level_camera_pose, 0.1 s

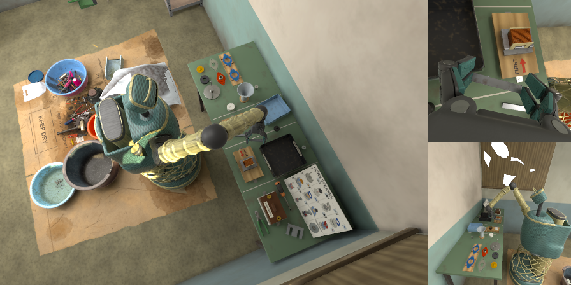R 227 1529 504, -3 87 -48, -100 -1 5, 97. Base. Camera 1648, -3 95 31, 100 3 0
R557882376497587452400499505097 B500500500

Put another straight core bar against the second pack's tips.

R552882367504588452401499490083
